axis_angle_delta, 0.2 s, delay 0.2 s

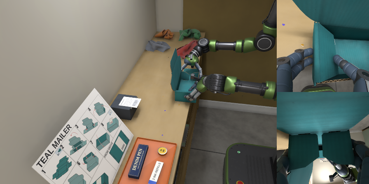R 519 -101 898, -5 84 -54, -100 -6 0, 117, tips 0 -75 144, 12 59 147, -12 59 149. L 500 85 906, 64 -18 -75, -11 -98 15, 42, tips 0 31 145, 12 -28 146, -12 -29 146. Base. Camera 388 1133 1674, 30 -76 -58, -95 -30 -10

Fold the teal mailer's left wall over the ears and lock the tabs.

right position: 0.0 0.0 0.0; rotation: -0.48 -0.84 -0.23 0.1; gripper: 10.2; thumb: 0.0 1.5 0.5; index: 0.0 -2.7 0.0; middle: 0.0 -0.9 0.2
left position: 0.3 0.8 -0.6; rotation: 0.72 -0.03 0.70 6.7; gripper: 2.2; thumb: 0.0 -0.5 0.0; index: 0.0 0.3 -0.1; middle: 0.0 0.3 -0.1
base: 0.0 0.0 0.0
